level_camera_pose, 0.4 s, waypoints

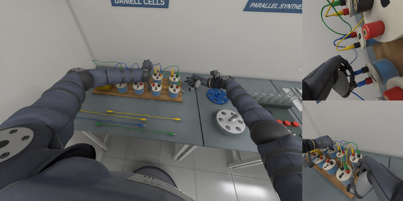R 221 529 509, -74 66 -10, -14 -1 99, 9, tips 18 30 106, 18 64 107, 7 44 74, -10 41 66, -21 39 59. L -62 515 687, -57 44 70, -77 2 -64, 0, tips 17 -38 105, 19 -54 107, 7 -44 63, -10 -41 56, -22 -41 52. Base. Camera 646, 0 80 60, 100 0 0
R555632377426566490486499599009t500500500i500500500m500500500r500500500l500500500 L484629422443544570423502436000t500500500i500500500m500500500r500500500l500500500 B500500500

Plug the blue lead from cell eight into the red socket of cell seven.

R555632378426566490486500599009i500501500 L484631422443544569423500437000t502495498i502507497m500499499r500498499l500499499
